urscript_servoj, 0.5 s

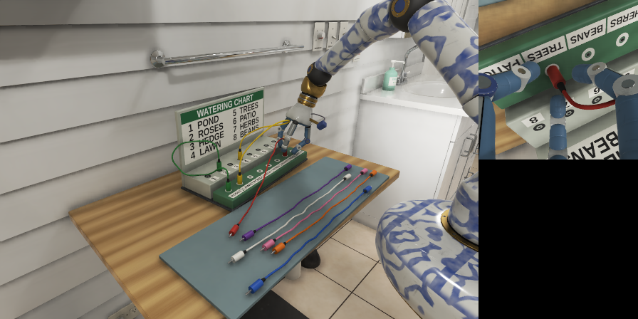R joints 13 45 4 83 25 51 -87, 625 -9 67, 13 35 -93, 45 81 37, 36, tips 0 -29 148, 21 12 147, -22 12 147. Torso joints 516. Base. Camera -53 631 446, 76 -50 -42, -56 -83 -1
servoj([0.2255, 0.7844, 0.0662, 1.4442, 0.4332, 0.8967, -1.5262])
rq_move(190)
set_thumb([0.000, -0.029, 0.148])
set_index([0.021, 0.012, 0.147])
set_middle([-0.022, 0.012, 0.147])
set_torso([0.516])
set_base([0.000, 0.000, 0.0000])

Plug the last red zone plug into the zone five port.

servoj([0.2539, 0.5908, 0.0483, 1.5648, 0.4300, 1.0063, -1.4412])
rq_move(204)
set_thumb([0.000, -0.022, 0.147])
set_index([0.018, 0.010, 0.147])
set_middle([-0.018, 0.011, 0.147])
set_base([0.000, 0.000, 0.0001])
